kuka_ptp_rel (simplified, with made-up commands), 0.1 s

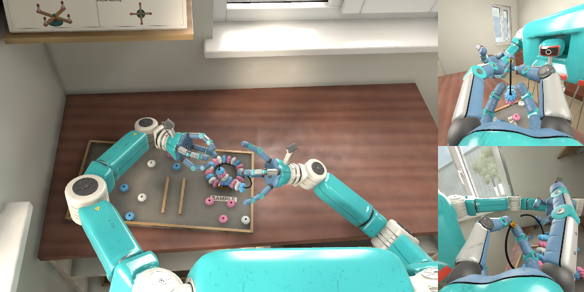R joints 40 19 -40 96 142 -44 67, 389 74 199, -18 92 35, 39 40 -83, 6, tips 0 -9 123, 75 0 122, 0 10 123, -75 0 122. L joints 66 52 -71 68 4 96 -152, 445 168 193, -52 -83 20, -56 51 65, 31, tips 0 23 123, 23 0 123, 0 -22 122, -22 0 123. Torso joints 367. Base. Camera -138 196 1080, 57 -5 -82, -3 -100 4

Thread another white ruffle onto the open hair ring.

R: PTP_REL {A1 -0.07, A2 0.00, A3 0.00, A4 -0.04, A5 0.02, A6 -0.07, A7 -0.08}
R: GRIP(0.0)
L: PTP_REL {A1 2.52, A2 1.63, A3 -2.57, A4 -3.16, A5 -3.32, A6 1.21, A7 0.26}
L: GRIP(32.4)
L: SET_ring({ring_x -1.0, ring_y 0.0, ring_z -0.3})
